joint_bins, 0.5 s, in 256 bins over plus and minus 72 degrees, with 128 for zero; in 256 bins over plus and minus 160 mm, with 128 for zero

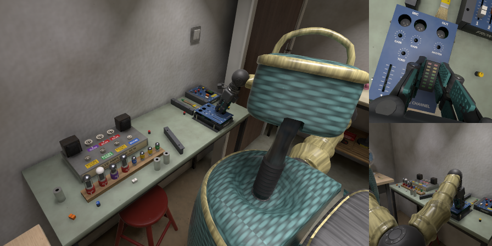R joints 127 84 64 119 90 79 25, 637 -481 81, 34 6 -94, 17 -98 0, 28. Torso joints 484. Base. Camera -89 347 741, 64 -50 -59, -59 -81 5

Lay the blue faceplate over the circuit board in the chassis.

126 128 126 129 126 125 128 42 128 128 128 128
